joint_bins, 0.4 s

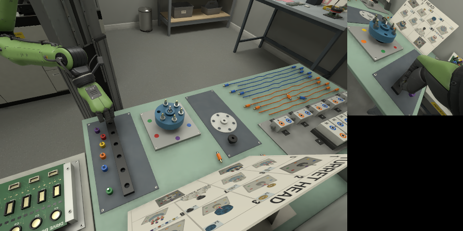R joints -31 25 128 -64 37, 319 -267 893, 0 0 -100, 95 -30 0, 0, tips 15 37 124, 16 57 125, 6 43 72, -10 41 63. Torso joints 830. Base. Camera 701 -514 1365, -30 60 -74, 87 49 5

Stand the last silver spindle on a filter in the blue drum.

153 120 156 75 123 0 128 128 128 128 127 128 128 128 125 128 128 125 128 128 128 128
